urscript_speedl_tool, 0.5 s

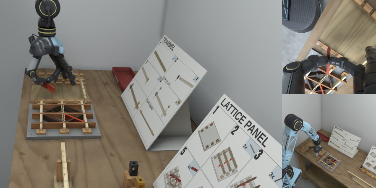R -290 503 1254, 0 100 -1, 71 1 71, 1, tips 0 -14 158, 30 105 172, 0 10 160, -30 98 175. Camera 569, 4 38 93, 99 -11 0

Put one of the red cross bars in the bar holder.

speedl(in_tool([0.210, 0.093, 0.000, 0.00, 0.00, 0.46]), a=5)
rq_move(255)
set_thumb([0.000, 0.004, -0.002])
set_index([0.000, 0.000, -0.001])
set_middle([0.000, -0.006, -0.004])
set_ring([0.000, -0.007, 0.002])
